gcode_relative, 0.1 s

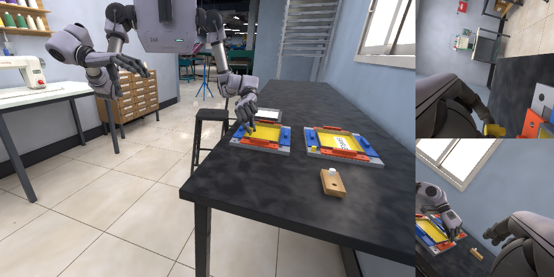R 487 -92 1034, 11 55 -83, 17 81 56, 96, tips 15 -12 123, 26 105 124, 5 106 125, -16 106 122, -40 102 103. L 514 312 879, 62 27 -74, -61 75 -24, 3, tips 15 -32 124, 21 -57 126, 5 -45 63, -12 -43 56, -28 -41 51. Base. Camera 1167 78 1132, -91 11 -40, 11 99 2

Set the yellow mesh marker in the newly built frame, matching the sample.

T2 G91 G1 X-8.8 Y-12.1 Z-6.2 A-0.1 B0.3 C0.7 S0.0
